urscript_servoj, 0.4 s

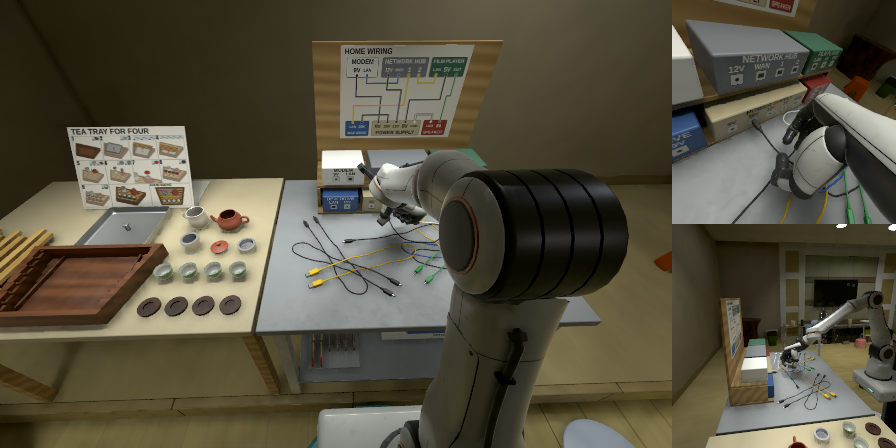R joints -1 13 111 -58 36 92, 693 -54 66, 25 16 -95, 54 -84 0, 7, tips 24 46 154, 25 88 157, 9 61 105, -14 57 94, -30 56 84. Torso joints 378. Base. Head -2 42. Camera 25 154 651, 74 -3 -67, -3 -100 0
servoj([-0.0141, 0.2194, 1.9407, -1.0105, 0.6298, 1.5996])
rq_move(242)
set_thumb([0.024, 0.046, 0.154])
set_index([0.025, 0.088, 0.157])
set_middle([0.009, 0.061, 0.105])
set_ring([-0.014, 0.057, 0.094])
set_little([-0.030, 0.056, 0.084])
set_torso([0.378])
set_base([0.000, 0.000, 0.0000])
set_head([-0.0344, 0.7320])

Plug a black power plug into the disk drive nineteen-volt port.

servoj([0.0751, 0.1077, 2.0575, -0.6190, 0.3793, 1.0760])
set_index([0.024, 0.087, 0.157])
set_ring([-0.014, 0.058, 0.093])
set_base([0.000, 0.000, -0.0001])
